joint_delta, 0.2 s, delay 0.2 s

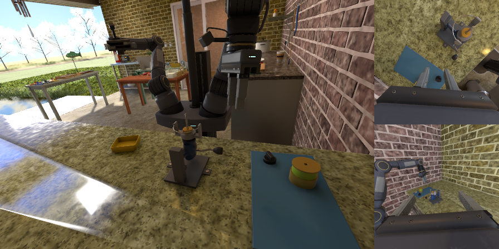R joints -6 -40 -20 118 49 67 96, 283 -215 391, 62 78 -9, 79 -62 4, 110. L joints 3 23 -5 62 -14 82 -64, 544 350 226, 18 -4 -98, -81 -57 -12, 37. Torso joints 574. Base. Camera 968 417 385, -80 -40 -45, -40 91 -11

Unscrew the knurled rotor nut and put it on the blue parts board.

L463531591498433550127500 B500500500
